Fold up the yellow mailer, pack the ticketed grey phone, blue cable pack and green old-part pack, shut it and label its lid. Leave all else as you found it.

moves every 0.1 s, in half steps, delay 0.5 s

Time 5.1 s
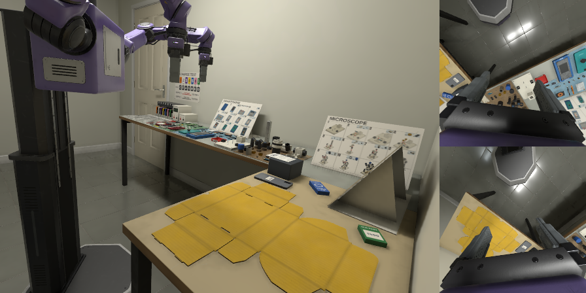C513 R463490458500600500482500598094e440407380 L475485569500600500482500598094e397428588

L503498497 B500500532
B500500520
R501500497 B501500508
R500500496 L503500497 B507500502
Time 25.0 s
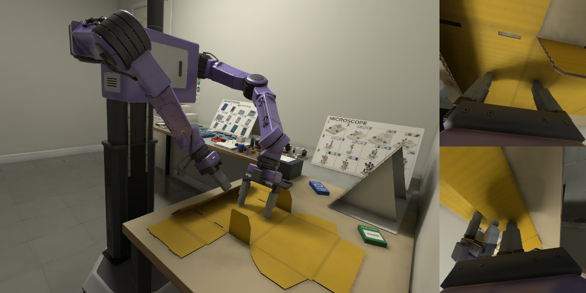C513 R517571428568573491456549575000e451473379 L536579409479595477574500433085e539487495

R502504495
R491498505496500506500
R475492518490500514500
R445490542483498523500
R421494557479496531500
R399504550479496535500
R388514525481496535500
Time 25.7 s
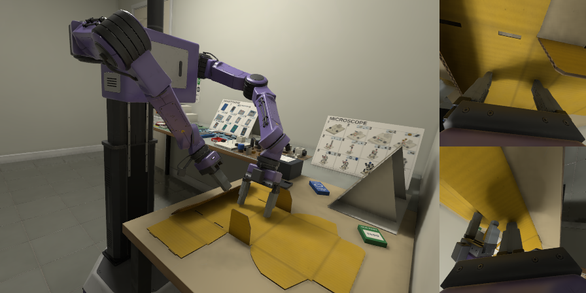C513 R517571428568573491456549575000e451473379 L536579409479595477574500433085e539487495

R384522485485498533500
R384524451488498530540
R391522423489500528540e463480463
R395518411492500524540
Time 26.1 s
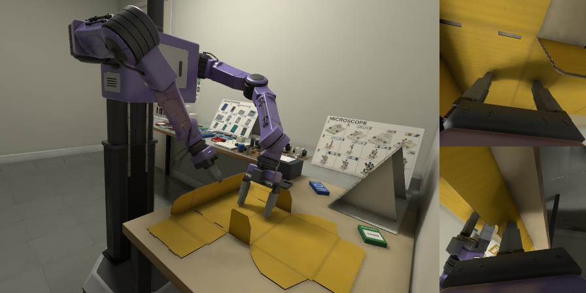C513 R509570433560579486450550571000e455469383 L536579409479595477574500433085e539487495

R405512405492500520525
R415508410493500515500
R434506426493500511500
R455504448496500508500
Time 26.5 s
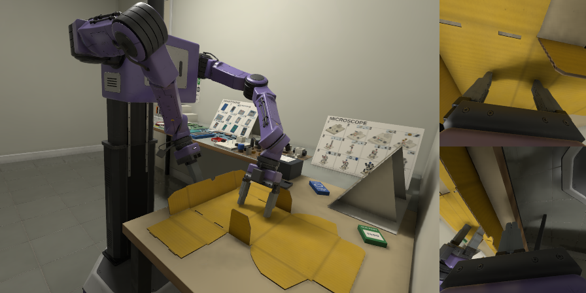C513 R490572434544587478440547565015e457466385 L536579409479595477574500433085e539487495

R479502472
hold
hold
hold
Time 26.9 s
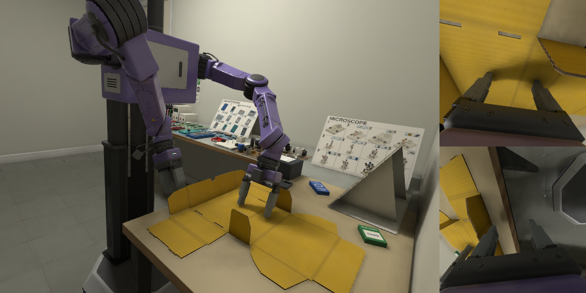C513 R473575418533591474434542562065e448462377 L536579409479595477574500433085e539487495

hold
hold
hold
hold
